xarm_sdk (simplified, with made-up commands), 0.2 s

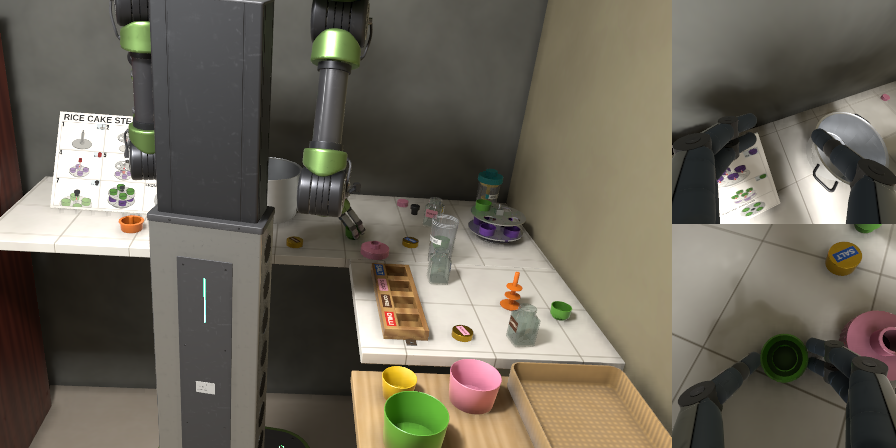R 382 -273 932, 31 -45 -84, -81 -59 2, 48, tips 0 -33 145, 12 32 147, -12 32 147. L 486 220 1247, 73 -21 -65, -27 -96 0, 60, tips 0 39 145, 12 -38 147, -12 -38 146. Base. Camera -1318 -378 1708, 91 8 -41, 13 -99 8
right.set_servo_cartesian([381.7, -272.7, 931.7, 178.8, -33.1, -53.4])
right.set_gripper_position(325)
right.move_thumb(0.0, -33.2, 145.4)
right.move_index(11.5, 32.3, 146.8)
right.move_middle(-11.5, 32.1, 146.5)
left.set_servo_cartesian([485.9, 220.1, 1246.7, -179.9, -49.8, -16.0])
left.set_gripper_position(402)
left.move_thumb(0.0, 39.0, 145.0)
left.move_index(11.5, -37.7, 146.5)
left.move_middle(-11.5, -37.7, 146.4)
base.move(0.0, 0.0, 0.0)

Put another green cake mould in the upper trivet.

right.set_servo_cartesian([381.5, -272.8, 931.9, 178.8, -33.1, -53.4])
right.set_gripper_position(272)
right.move_thumb(0.0, -30.2, 145.4)
right.move_index(11.5, 28.3, 146.8)
right.move_middle(-11.5, 29.1, 146.5)
left.set_servo_cartesian([485.8, 220.0, 1246.8, -179.9, -49.8, -16.0])
left.set_gripper_position(405)
left.move_thumb(0.0, 39.3, 145.1)
left.move_index(11.5, -38.0, 146.6)
left.move_middle(-11.5, -38.0, 146.4)
base.move(0.1, -0.1, 0.0)
